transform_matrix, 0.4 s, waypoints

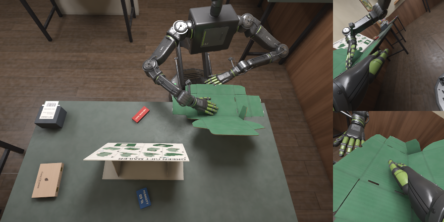R 487 -173 768, -22 9 -97, 28 96 3, 30, tips 55 103 75, 26 141 100, 5 155 99, -17 147 94, -40 124 84. L 304 0 704, 6 -36 -93, -19 91 -36, 30, tips 56 -104 75, 27 -143 97, 5 -154 102, -17 -144 98, -40 -123 85. Base. Camera 990 -486 1763, -45 9 -89, 18 98 1
right matrix: -0.933 0.281 -0.224 0.487 0.267 0.959 0.093 -0.173 0.241 0.027 -0.970 0.768; gripper: 0.030; thumb: 0.055 0.103 0.075; index: 0.026 0.141 0.100; middle: 0.005 0.155 0.099; ring: -0.017 0.147 0.094; little: -0.040 0.124 0.084
left matrix: -0.980 -0.188 0.060 0.304 -0.197 0.912 -0.360 0.000 0.013 -0.365 -0.931 0.704; gripper: 0.030; thumb: 0.056 -0.104 0.075; index: 0.027 -0.143 0.097; middle: 0.005 -0.154 0.102; ring: -0.017 -0.144 0.098; little: -0.040 -0.123 0.085
base: 0.000 0.000 0.000

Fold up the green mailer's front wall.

right matrix: -0.925 0.286 -0.250 0.485 0.282 0.958 0.054 -0.176 0.255 -0.020 -0.967 0.761; gripper: 0.016; index: 0.027 0.141 0.099; middle: 0.002 0.148 0.107; ring: -0.020 0.139 0.103
left matrix: -0.993 -0.115 0.028 0.312 -0.119 0.952 -0.281 0.007 0.006 -0.282 -0.959 0.753; middle: 0.004 -0.153 0.102
